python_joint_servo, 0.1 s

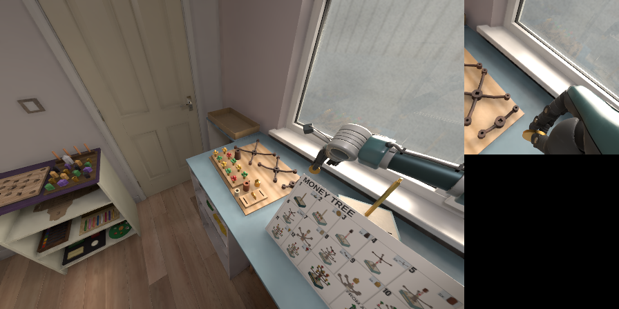R joints 103 42 -104 96 61 -66 88, 657 -132 1153, 10 17 -98, 93 -37 3, 0, tips 15 38 124, 24 51 126, 7 54 125, -10 42 56, -22 41 51. Torso joints 816. Base. Head 19 38. Camera 137 25 1550, 75 26 -61, 33 -94 0
arm.servo_j([1.794, 0.734, -1.811, 1.678, 1.063, -1.157, 1.540])
arm.gripper.move(0.000)
arm.move_thumb(0.015, 0.038, 0.124)
arm.move_index(0.024, 0.051, 0.126)
arm.move_middle(0.007, 0.054, 0.125)
arm.move_ring(-0.010, 0.042, 0.056)
arm.move_little(-0.022, 0.041, 0.051)
torso.move(0.816)
base.move(0.000, 0.000, 0.000)
head.move(0.335, 0.657)

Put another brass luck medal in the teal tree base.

arm.servo_j([1.792, 0.875, -1.823, 1.701, 1.090, -1.064, 1.386])
arm.move_thumb(0.018, 0.056, 0.117)
arm.move_index(0.021, 0.041, 0.122)
arm.move_middle(0.006, 0.045, 0.121)
arm.move_little(-0.021, 0.041, 0.052)
